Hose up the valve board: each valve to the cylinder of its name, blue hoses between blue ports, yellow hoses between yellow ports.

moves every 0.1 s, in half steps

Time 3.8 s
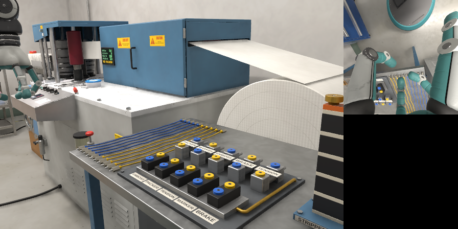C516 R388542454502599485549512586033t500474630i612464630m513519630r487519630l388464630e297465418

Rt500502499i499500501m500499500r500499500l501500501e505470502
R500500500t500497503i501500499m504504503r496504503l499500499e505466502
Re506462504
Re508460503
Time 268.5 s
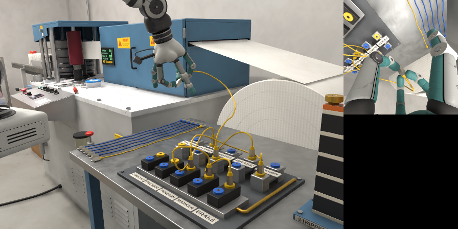C516 R505539483527593526568462562020t500483632i589471645m511515632r488515632l405469643e405434431

R474504442509458490500
R471506441508458492500
R473510440508458494500
R473514440510458494500
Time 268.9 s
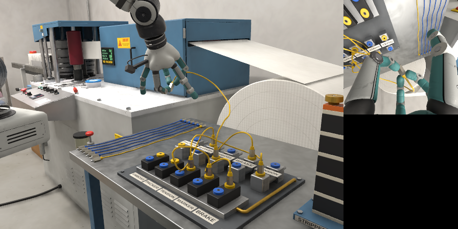C516 R499541471522588541543453577020t500483632i589471645m511515632r488515632l405469643e400432425

R473518440511458495500
R471534436513456495500
R472552432514454496500
R476564443514456496500
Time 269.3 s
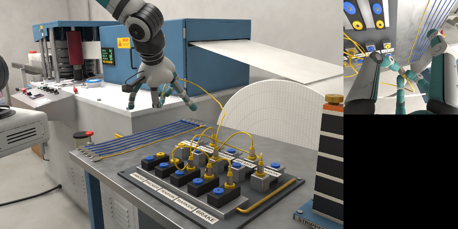C516 R492548457509583555515444581020t500483632i589471645m511515632r488515632l405469643e407433422

R485572463512462497500
R492566482506474500500
R498552494503486501500
R497530499500494500500
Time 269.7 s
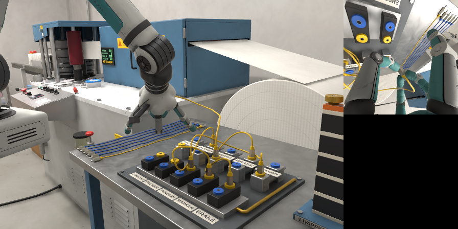C516 R490562452498579562498438579021t500483632i589471645m511515632r488515632l405469643e422439419

R498512501499498498500m495498497r506498497
hold
hold
hold
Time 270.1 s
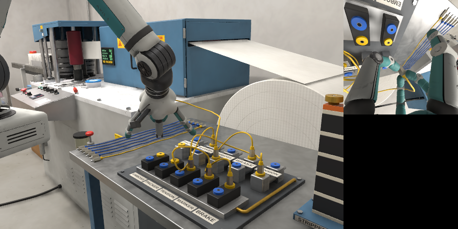C516 R490564452498579561497439579021t500483632i589471645m511515632r488515632l405469643e423439419

hold
hold
hold
hold
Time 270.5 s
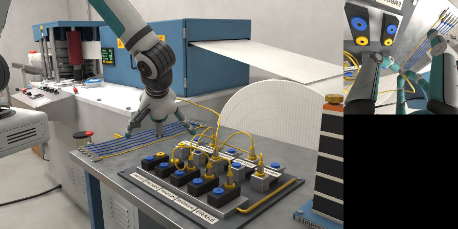C516 R490564452498579561497439579021t500483632i589471645m511515632r488515632l405469643e423439419

hold
hold
hold
R498518501
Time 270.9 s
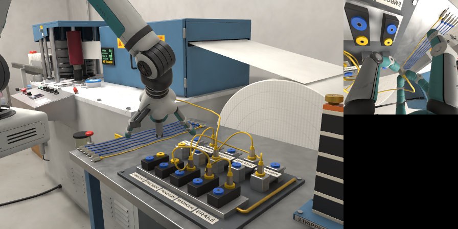C516 R490564452498579561497439579021t500483632i589471645m511515632r488515632l405469643e423439419

R499540503
R499554503
R500558500
R499550498
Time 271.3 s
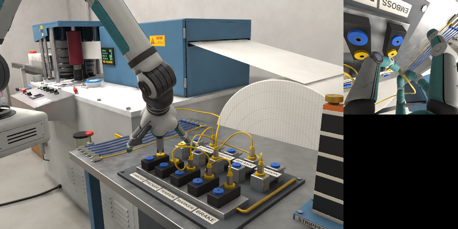C516 R490576452497579561497439579021t500483632i589471645m511515632r488515632l405469643e431444418

R499536498
R497522499500500500500
R497514499
R498508496
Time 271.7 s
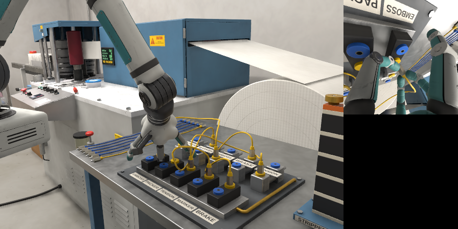C516 R490581452497579562497438579021t500483632i589471645m511515632r489516632l405469643e435447418

R498506496
R498504496
R498504496
Rt500502499
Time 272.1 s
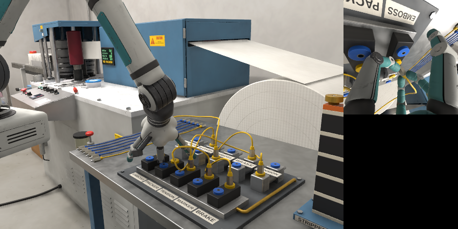C516 R490582452497579562497438579021t500484631i589471645m511517633r489517633l405469643e436448417

R498502494t500501499
R500504494r505495496
R500504494m495496497r504495496
R499504492t500501499m497494497r502494497
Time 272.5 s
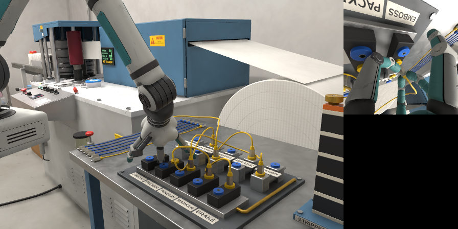C516 R490582451498579562497438579022t500485630i589471645m511518633r489518633l405469643e436448417

R499502492t500501499
R500502494
R500504496498500501500
R498504496
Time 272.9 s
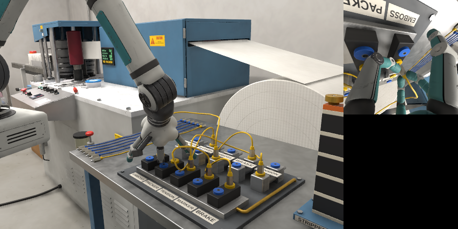C516 R490582450497579561497439579021t500486629i589471645m511517633r488517632l405469643e436447417

hold
R500500500500500500500
hold
hold
